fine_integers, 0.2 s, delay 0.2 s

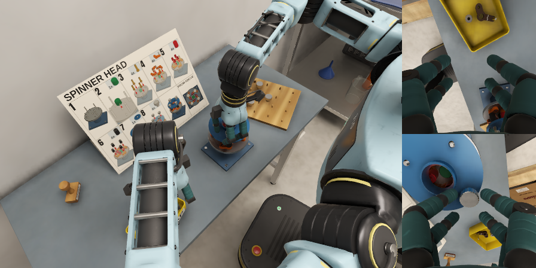R 373 57 165, 4 7 -100, -88 48 0, 28, tips 19 -22 131, 19 22 131, -19 22 131, -19 -22 131. L 386 275 175, 0 0 -100, 91 -42 0, 46, tips 19 31 131, 19 -31 131, -19 -32 131, -19 31 131. Base. Camera 184 406 739, 36 -44 -82, -82 -57 -5
37304,5738,16506,-15614,26418,612,2829,1895,-2204,13097,1857,2245,13110,-1857,2241,13111,-1857,-2237,13102,38579,27510,17484,26421,16918,18,4604,1913,3078,13085,1857,-3146,13113,-1857,-3163,13117,-1857,3146,13127,0,0,0

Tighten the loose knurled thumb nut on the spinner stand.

35892,6054,16265,-27868,13501,1102,2819,1896,-2171,13087,1857,2224,13129,-1857,2170,13104,-1857,-2166,13097,38579,27534,17468,26424,16921,17,4569,1911,3063,13041,1857,-3163,13111,-1857,-3193,13073,-1857,3195,13136,-2,2,1
